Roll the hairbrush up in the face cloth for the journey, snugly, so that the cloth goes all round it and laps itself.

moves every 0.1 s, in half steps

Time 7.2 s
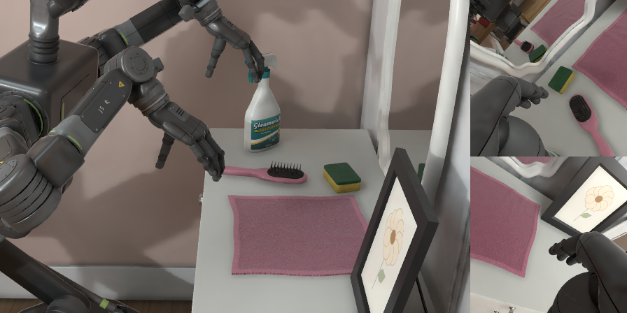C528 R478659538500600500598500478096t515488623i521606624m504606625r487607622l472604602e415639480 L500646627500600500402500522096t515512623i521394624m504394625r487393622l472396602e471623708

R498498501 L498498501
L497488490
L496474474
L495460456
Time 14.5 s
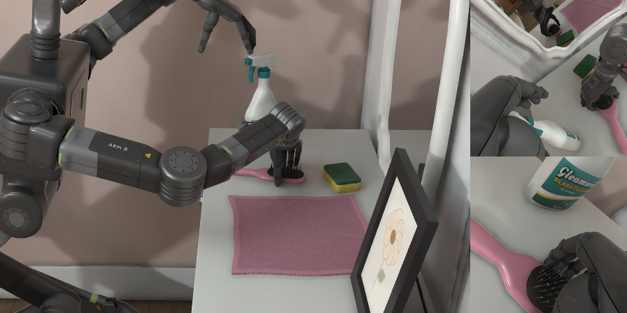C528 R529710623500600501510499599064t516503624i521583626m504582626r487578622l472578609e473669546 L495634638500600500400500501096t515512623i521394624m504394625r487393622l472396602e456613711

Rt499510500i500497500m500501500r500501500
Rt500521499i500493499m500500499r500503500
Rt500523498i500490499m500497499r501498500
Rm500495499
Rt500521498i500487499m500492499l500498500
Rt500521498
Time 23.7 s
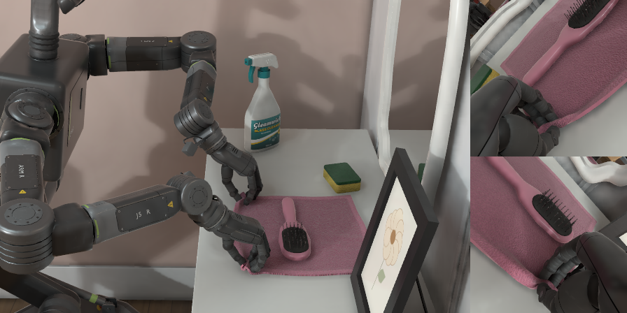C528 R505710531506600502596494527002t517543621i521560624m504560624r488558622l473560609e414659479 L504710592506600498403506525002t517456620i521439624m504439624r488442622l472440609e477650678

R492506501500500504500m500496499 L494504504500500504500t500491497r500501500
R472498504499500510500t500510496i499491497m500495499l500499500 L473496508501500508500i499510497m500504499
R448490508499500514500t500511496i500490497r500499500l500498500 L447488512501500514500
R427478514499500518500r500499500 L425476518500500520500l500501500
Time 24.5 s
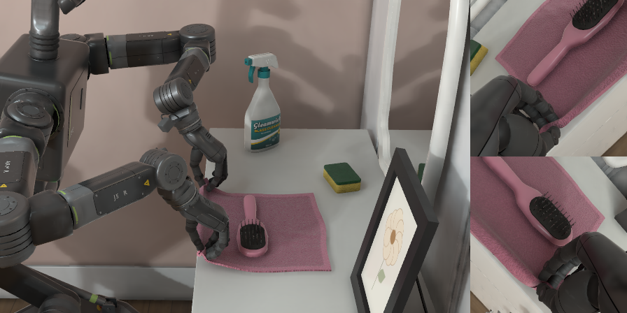C528 R483703534485599501595514527001t517543622i521559625m504558624r488554622l473557609e407654477 L482702597484599498404485525001t517457621i521440625m504441624r488444622l472442609e476646683

R523440506l500499500 L531442510t500488495
R562438503500498504500t500513494 L571440504m500504498l500501500
R579448504r500499500 L583452504
R587470503500500502500 L589474503500500502500m500504499
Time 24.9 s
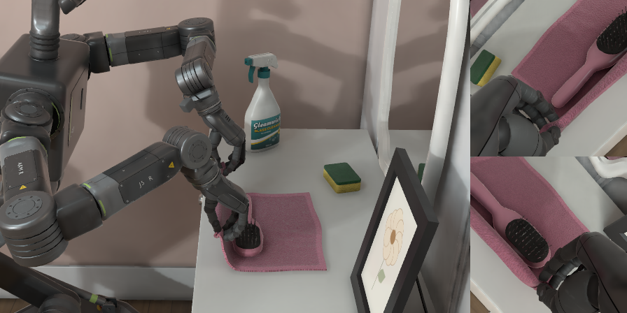C528 R493693535482598501595517527001t517543622i520559625m504558624r488554622l472556609e418655480 L493693597482598498405483525001t518457621i522440625m504442624r488445622l473443609e476642685

R587494503e579510530 L591500503500500502500e501504490
R578516502498500504500e566510529 L577528504500500504500
R566528501498500506500 L563544505500500506500l500501500
R550536500499500508500m501495498 L544548505501500508500i498512496r500501500
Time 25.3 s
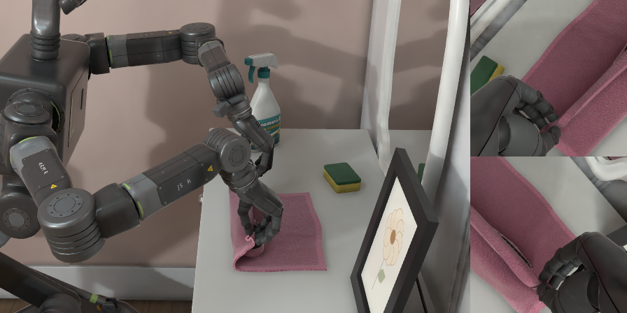C528 R510696535477597501594521527001t517543622i520559625m504558624r488553622l472556609e432658486 L510697598477597499406479525001t518457622i522440625m504442625r488445622l473444609e476645682

R536532501498500506500t500513495m501495499 L530540504500500506500
R520520500t500507497i500493497m500498499r499503500l500503500 L516526503t499494497i499508497m500501499r499498500l500497501
R508506501t499495500i501500499m500504500r499509500l500508500 L506512504t498505501i500500499m500496500r499492500l500492501
R500498500500500500500t498487502i501506500m500508500r500512500l499511500 L500502502t498514503i500495500m500493501r500489500l500493500
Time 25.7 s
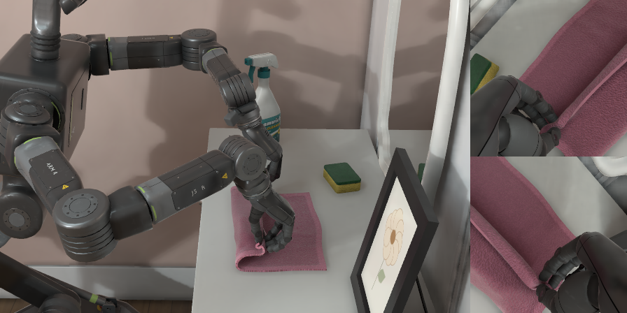C528 R514700535475597501593524527004t517540622i521559624m504560624r487559622l472561609e437660489 L514702598475597499406476525005t517460622i521439625m504440624r487441622l472439610e477649681

Rt498486503i500506501m500507501l500508500 Lt498515503i500494500m500493501r500491500l501493499
R498498502i500506501l500505500 Lt498512502l500494499
Ri500502501 Lt499504500i500498500l500496500
Rt500499500 L498498502
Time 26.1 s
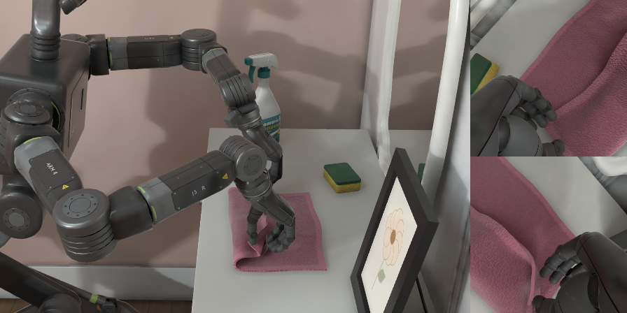C528 R514700535475597501593524527022t515528625i521566626m504565626r488566622l472568609e437660489 L514702598476597499406477525023t515473624i521434625m504434625r487434622l473432609e477649681

Lt500499500
R506490502t500497500i500503500m500503500r500503500l500503500 L506490502t500502500i500497500m500497500r500497500l500497500
R520474502500500498500 L520476500
R543468507500500494500t500497500m500503500r500504500l500504500 L540468499500500494500t500505500i500496500m500495500r500495500l500495500
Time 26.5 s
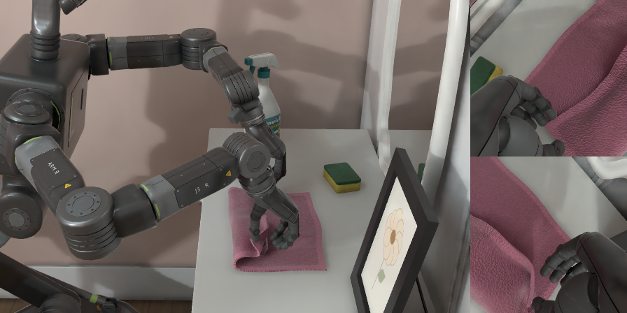C528 R517697535476597501593523527027t515526625i521568626m504568626r488568622l472570609e438659490 L516699598476597499406477525027t514474624i521432625m504432625r487432622l473430609e477648680

R565478511499500486500t500497500i500503500m500504500r500504500l500504500 L560476497501500488500m500497500
R583492511499500482500t500497500 L578490494501500484500t501505500i500496500m500496500r500496500l500495500e503494464
R589504511496500480500t500496500i500504500m500504500r500504500l500504500 L584500491503500482500r500497500e501498460
R585510511496500480500r500502500l500502500 L582506492502500480500t500504500i500496500m500496500r500496500l500496500e501504458
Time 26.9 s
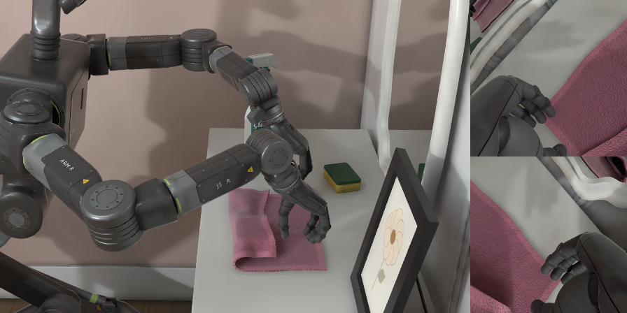C528 R532696537485599500595514527033t515523625i521571626m504572626r488572622l472574609e447660497 L530698597485599500404485524036t515479624i521428625m504428625r487427622l473425609e477646674

R575518512496500480500t500496500i500504500m500504500r500504500l500504500 L572510494500500480500t500503500
R557526510499500484500 L558520495501500484500l500498500
R535538507499500490500 L538532497501500490500i500499500
R516542503500500494500 L518538499500500494500
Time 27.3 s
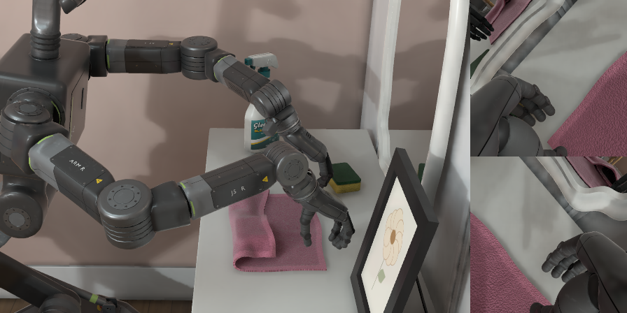C528 R545703538495600499596505527041t515519625i521575626m504575626r488576622l472578609e452663502 L543703595495600501403495524041t515481624i521425625m504425625r487425622l472422609e477650667

R504538502 L506534502
R498526502 L500524502
L498510502
hold
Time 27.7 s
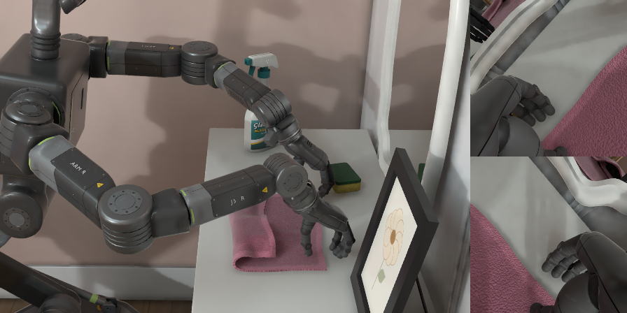C528 R546708538496600499596504527041t515519625i521575626m504575626r488576622l472578609e452665503 L544708595496600501403496525041t515481624i521425625m504425625r487425622l472422609e477653667

R498498500
hold
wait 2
R492498501 L496500496
R481500493 L491502485
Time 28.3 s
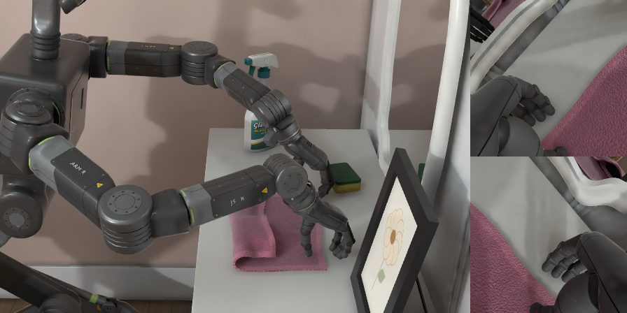C528 R546708538496600499596504527041t515519625i521575626m504575626r488576622l472578609e452666502 L544708595496600501403496524041t515481624i521425625m504425625r487425622l472422609e477653667

R477506490 L488508481
R485514493 L491516489
R494518500 L496520498
R498514504 L498514502
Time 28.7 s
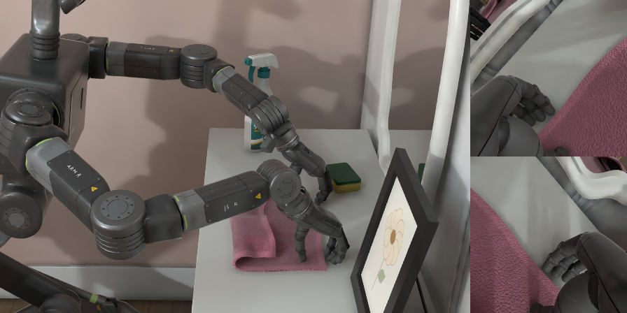C528 R543710536497600499596503527041t515519625i521574626m504575626r488576622l472578609e449667500 L543710592496600500403496525041t515482624i521425625m504425625r487425622l472422609e477654665

R498512502t500504500i500498500m500499500r500495500l500495500 L496512504t500499500r500504500l500504500
R496512502t501511498i500494499m500497499r500493500l500493500 Lt501492499i500503500m500502500r500506500l500506500
R496510502t502519496i500491498m500495499 L496510502t501484497i500507499m500504499
R494508500t502523494i500488497m500494498r500496500 L496508504502500502500t502478495i500511498m500506499
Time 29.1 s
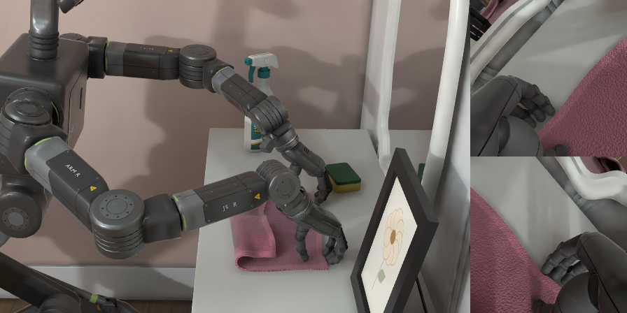C528 R543710537497600499596503527030t515527623i521571625m504573625r488570622l472572609e449667500 L543710592497600500403497525035t515476623i521426625m504427625r487430622l472428609e477655665

Ri500490498m500495499l501498500 L494508504t501482496i500512498m500506499r500502500l500502500
Rt501510497i500493499m500495500r500497500l500497500 L492506505t501488497i500510499m500505499r500503500l500503500
R494502500t500505499i500496500m500496500r500497500l500496500 Lt500493499i500507500m500505500r500504500l500504500
R492502501t500504499i500496499m500496500r500496500l500496500 L492502505t500495499i500505499m500505500r500504500l500505500
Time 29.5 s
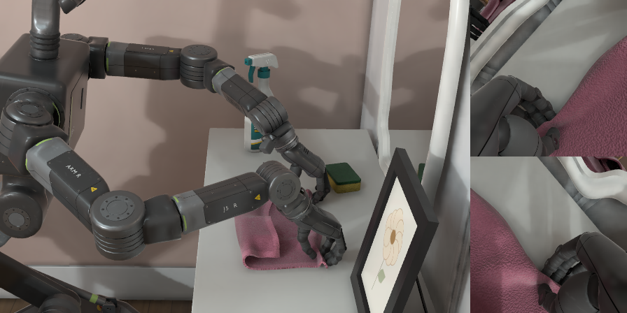C528 R542711537497600499596503527007t517542619i521561623m504567623r488567622l472569609e449667500 L542711592497600501403497525008t517458620i521437624m504433624r487433622l472431609e477655665

R492504501t500505499i500495499m500497500r500496500l500496500 L492504505t500495499i500506499m500505500r500504500l500505500
Rt500505499i500494499m500497500 Lt500495499i500507499m500505500r500505500l500505500
R494504500t500506499m500497500r500497500l500497500 L494504502t500495498
R494506500t500506498i500493499m500497500 L492506503t500494498i499508499m501504500r500504500l500503500
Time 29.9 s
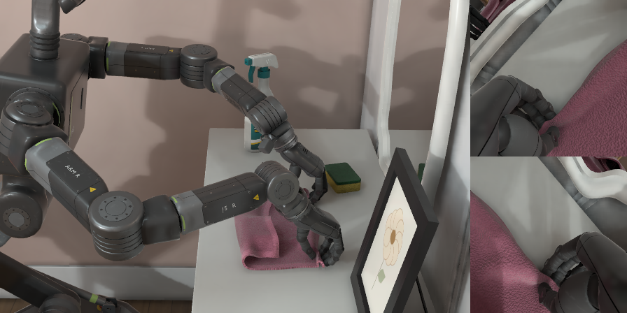C528 R542711536497600499596503527004t517543620i521561624m504564624r488563622l472565609e448667499 L542711592497600501403497524003t517457620i521438624m504438624r487438622l472436609e477655665

R494506500t500507498i499492499m500497500r500497500l500497500 Lt500492497i499508498m501504499r500503500l500503500
Ri499491498m500497500 L494506504i499509498r500503500
R494508500t500508497m500497499r500498500l500498500 Lt501491497m500504499l500502500
Rt501509496i500490497m500496499r500498500l500498500 Li500509497r500502500
Rr500498500 Lt501490497i500510497m500504499l500502500
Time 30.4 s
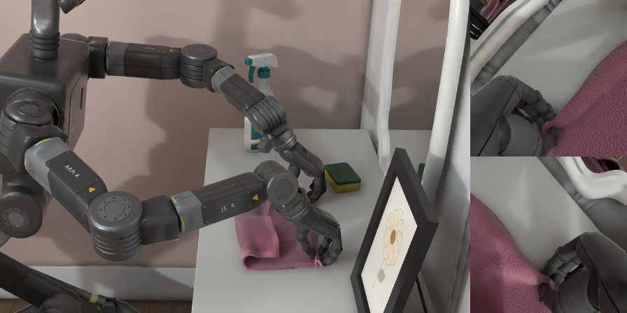C528 R542710537497600500596503527002t516544621i520561625m504561624r488559622l472561609e448667499 L541710592497600500403497525002t516457621i521439625m504440624r487442622l472440609e477655666

R494506498 L494504504t501490496m500504499r500502500
R488484499498500500500t501510496r500499500l501499500 L488484505502500498500
R480456500498500496500i499489497r500499500 L480458504502500496500t500490496i499511497m500505498l501501500
R466426501499500492500 L468430503499500492500
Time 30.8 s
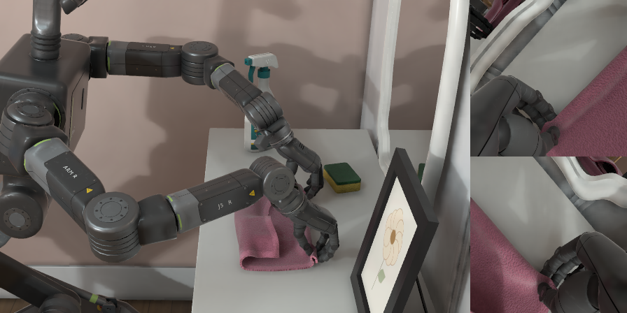C528 R540706536499600499596501527001t517543621i521560625m504560624r488557622l473559609e446666498 L539706592499600501403498524002t517457621i521439625m504441625r487444622l472442609e477653667

R450414502499500492500m501497499r500499500l500499500 L454418504499500492500t501489495i499511496m500505498r500501500l500501500
R434422501499500490500 L438424505499500490500i500512496l500501500
R426434500499500488500t501511496 L428434504501500490500l500501500e498456528
R416448499501500486500m500497499 L420448502501500488500e496460526
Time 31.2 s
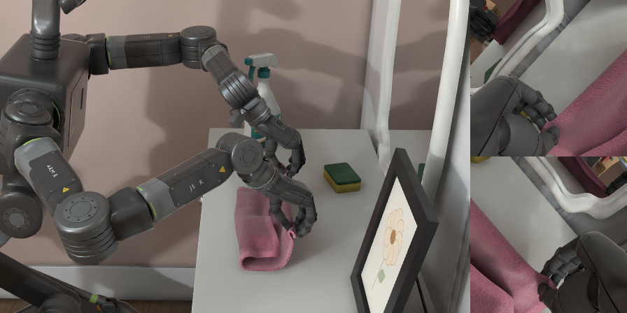C528 R529693536506600499596495527001t517543621i521560625m505560624r488557622l473559609e437661490 L529693593505600501403505524001t517457621i521440625m504441625r487445622l472443609e477645674

R409460497501500486500i500489496l500499500 L416460503501500486500e496468522
R406484497501500484500t501511496i500488496m500496499r500499500 L412488503501500484500e497486516
R406510499501500484500 L412522503501500482500e500506506
R416530499501500484500 L424542502501500484500t500488496e502518498
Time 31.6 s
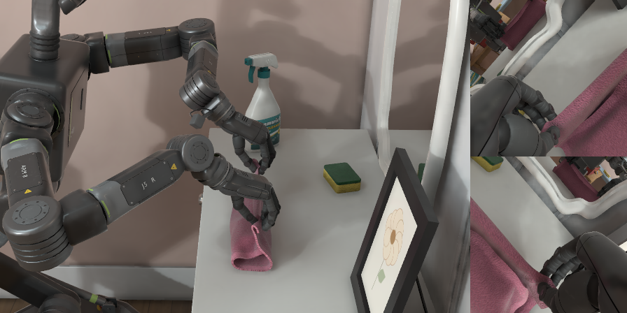C528 R511689535517599499595484527001t517544621i521561625m504559625r488556622l472558609e419658481 L513690593517599501404516524001t517456621i521440625m504442625r487445622l473443609e477641678

R428542498501500486500t500512495i499487496m500496498r500499500l500499500 L438550503501500486500e503526492
R444544498501498490500 L454546504501500488500m501505498r500501500e503524490
R458540499499498492500t500511495 L464542503499500492500l500501500e501522490
R476524500t500506498i499491497m500498499r500502500l500502500 L478524502500500496500t500494498i499509497m500503499r500498500l500498500e501512492
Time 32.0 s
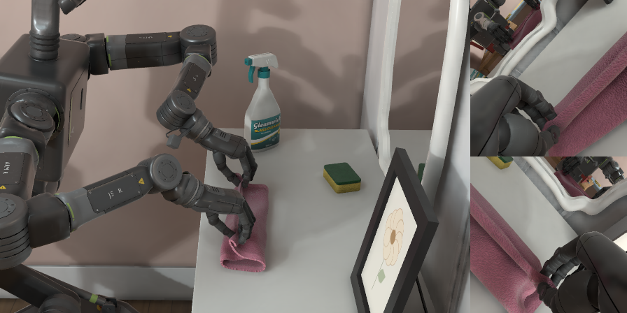C528 R499697535526597499593476528001t517544621i521561626m504559624r488555622l472557609e405655477 L503700593525597501406525524001t517456622i522439626m504441625r487446622l473444609e477646677

R486510501500500498500t499495501i500498498m500502500r500507500l500507500 L488510503t499506501i499502499m500498500r500493500l500493500
Rt498486503i500503500m500506501r500509500l501508500 Lt498515503i499497500m500494500r500491500l500490500
Rt498484503i500504500r500509500l500508500 Lt498516503i500496500m500494500r500491500
Rt498486502i500505500r500505500l500505500 L498498502t498513502i500495500m500495500l500495500
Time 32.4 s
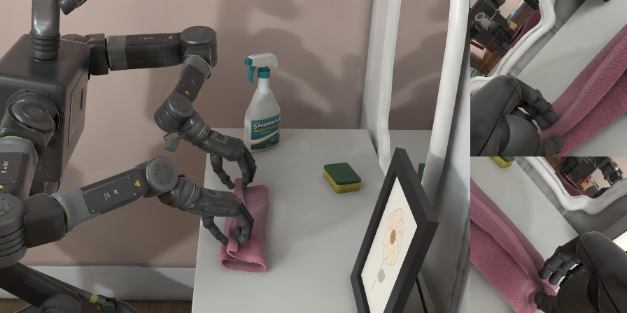C528 R498698535526597499593475527018t515531624i521564626m504565625r488565622l473566609e403654477 L502701593526597501406524524019t515470624i521436626m504436625r487436622l472434609e477646676

Rt499494501i500502500 Lt499505500i500498500m500498500
Rt500499500 Lt500501500
hold
R496488500 L494486500
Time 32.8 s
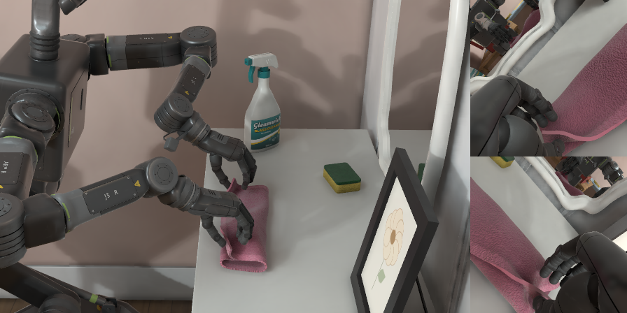C528 R498698535526597499593475527022t515527625i521565625m504565625r488566622l473567609e403654477 L502701593525597501406524524023t515472624i521435626m504434625r487434622l472433609e477646676

R490464501 L488462503
R480440496500502504500t500496500i500505500m500505500r500505500l500505500 L481436508500500504500t500504500i500495500m500495500r500495500l500495500
R471422486501502512500t500494500i500506500m500507500r500506500l500507500 L470418520499500512500t500506500i500493500m500493500r500493500l500493500
R466420475500502522500t500496500i500504500m500504500r500504500l500504500 L464414531500502520500t500504500i500496500m500496500r500496500l500496500e491454537
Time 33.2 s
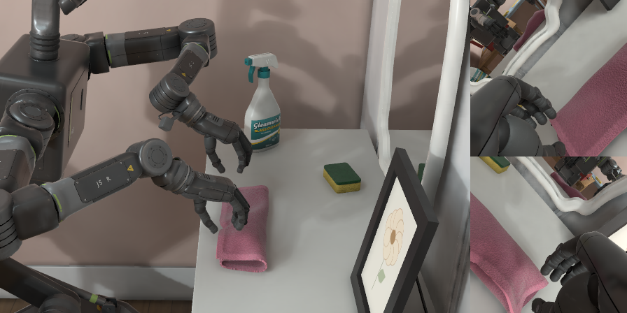C528 R494687533521598499594480526031t515523625i521570625m504570625r488571622l473573609e401651477 L497688595520598501405520524032t515476625i521429626m504429625r487429622l472427609e477641678

R463426467500504528500t500493500i500506500m500507500r500507500l500507500 L463418539498502526500t500507500i500494500m500494500r500493500l500493500e487456543
R465440467502504528500t500497500i500503500m500503500r500503500l500503500 L467432539498502528500t500503500i500497500m500497500r500497500l500497500e485460541
R467448468502502526500t500492500i500508500m500508500r500508500l500508500 L469440535498500526500t500508500i500492500m500492500r500492500l500492500e489474535
R474460478502502520500t500489500i500511500m500511500r500511500l500511500 L476456526500500520500t500511500i500489500m500489500r500489500l500491500e492482523
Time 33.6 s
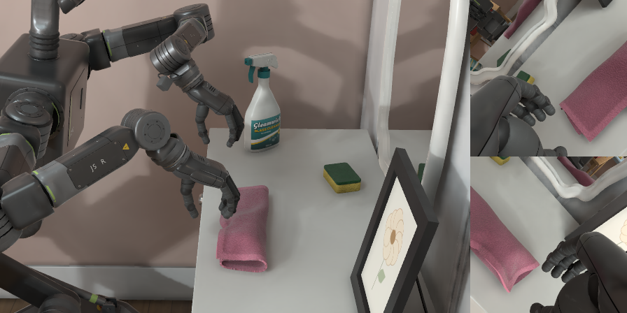C528 R487675526503600500597497524044t515517625i521577626m504577626r488577622l472580610e400649477 L490675602503600499403503525045t515483625i521423626m504423625r487423622l472420609e474633687

R487480489t500489500i500511500r500511500l501508500 L487478515t500511500i500490500m500490500l500490500
R496490498
Rl500502500
R498498502m500501500
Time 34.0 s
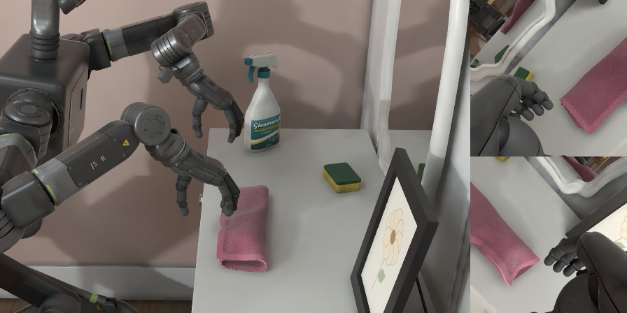C528 R486674525500600500597500524062t515508625i521586626m504585625r488586622l473587609e401649477 L489674603500600500403500525062t515492625i521415626m504415625r487415622l472412609e473633688

hold
hold
hold
hold
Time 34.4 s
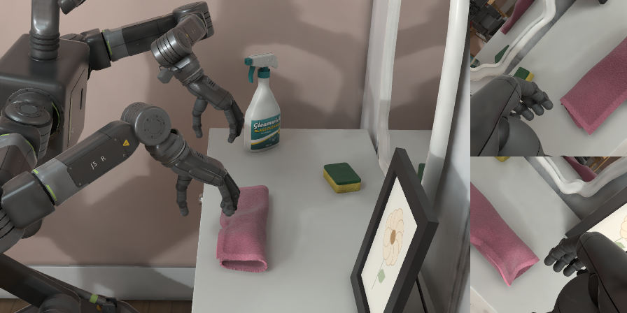C528 R486674525500600500597500524062t515508625i521586626m504585625r488586622l472588609e401649477 L489674603500600500403500525062t515492625i521415626m504415625r487415622l472412609e473633688

hold
hold
hold
hold
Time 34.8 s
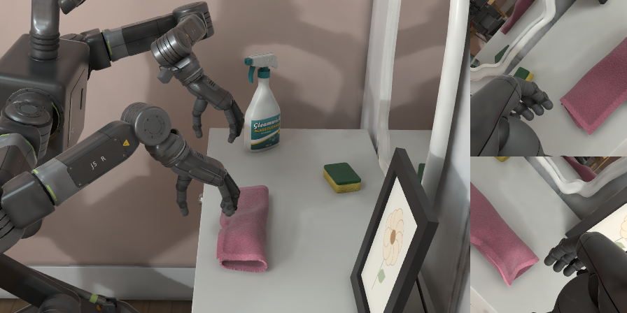C528 R486674525500600500597500524062t515508625i521586626m504585625r488586622l472588609e401649477 L489674603500600500403500525062t515492625i521415626m504415625r487415622l472412609e473633688

done
